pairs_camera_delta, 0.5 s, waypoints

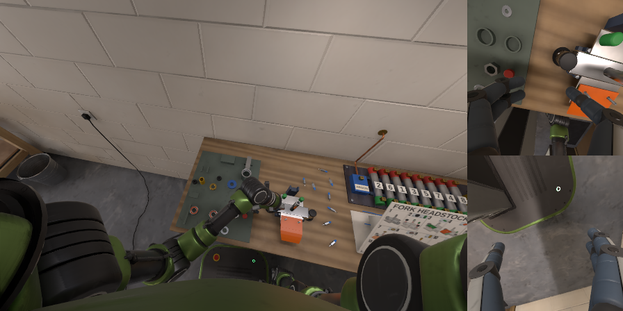R 205 710 957, 3 47 88, 37 -83 42, 126, tips 0 -75 146, 12 74 147, -12 74 147. L 144 243 791, 1 54 84, 100 3 -3, 62, tips 0 41 140, 12 -38 140, -12 -38 140. Base. Camera 1727, 0 -54 -84

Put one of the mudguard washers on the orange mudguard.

R: position x=+0 y=+0 z=+0 rotation rx=+0.0 ry=+0.0 rz=+0.0 thumb thumb_x=+0 thumb_y=+0 thumb_z=+0 | L: position x=-79 y=-67 z=+94 rotation rx=+0.2 ry=-5.1 rz=-7.5 grip=-29 thumb thumb_x=+0 thumb_y=-21 thumb_z=-15 index index_x=+0 index_y=+18 index_z=-12 middle middle_x=+0 middle_y=+18 middle_z=-12 | base forward=+0 left=+0 turn_left=+0.0
